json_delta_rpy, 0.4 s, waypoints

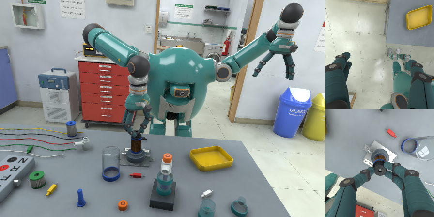R 550 -191 129, 0 1 -100, 57 -82 -1, 20, tips 0 -20 147, 12 17 147, -12 18 148. L 376 357 337, 0 0 -100, 0 -100 0, 126, tips 0 75 145, 12 -74 147, -12 -74 147. Base. Camera 1200 -143 500, -92 6 -39, 2 100 8

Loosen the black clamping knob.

{"right": {"position": {"x": 0.4, "y": -1.0, "z": -0.7}, "rotation": {"roll": -0.3, "pitch": 0.1, "yaw": 51.4}, "grip": 0.01, "thumb": {"thumb_x": 0.0, "thumb_y": 37.7, "thumb_z": -25.7}, "index": {"index_x": 0.0, "index_y": -26.4, "index_z": -14.4}, "middle": {"middle_x": 0.0, "middle_y": -28.5, "middle_z": -16.3}}, "left": {"position": {"x": 0.2, "y": -0.3, "z": -0.1}}, "base": {"forward": 0.1, "left": 0.0, "turn_left": 0.0}}
